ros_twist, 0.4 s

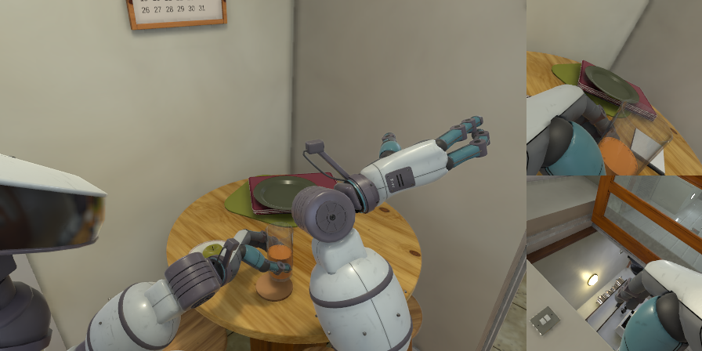R 634 -455 429, 90 -42 11, -43 -84 34, 119, tips 21 -14 152, 30 130 154, 6 130 155. L 662 -185 93, 35 -81 -47, -92 -40 -1, 53, tips 21 -21 153, 29 -93 155, 5 -95 155. Camera 22 -260 648, 87 15 -46, 16 -99 -2

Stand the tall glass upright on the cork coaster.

right_twist: {linear: {x: 0.001, y: 0.002, z: 0.000}, angular: {x: 0.00, y: 0.00, z: 0.00}}
right_gripper: {position: 0.119}
right_thumb: {thumb_x: 0.000, thumb_y: 0.000, thumb_z: 0.000}
right_index: {index_x: 0.000, index_y: 0.000, index_z: 0.000}
right_middle: {middle_x: 0.000, middle_y: 0.000, middle_z: 0.000}
left_twist: {linear: {x: -0.022, y: 0.030, z: -0.058}, angular: {x: 0.00, y: 0.00, z: 0.02}}
left_gripper: {position: 0.038}
left_thumb: {thumb_x: 0.000, thumb_y: 0.000, thumb_z: 0.000}
left_index: {index_x: 0.000, index_y: 0.000, index_z: 0.000}
left_middle: {middle_x: 0.000, middle_y: 0.000, middle_z: 0.000}
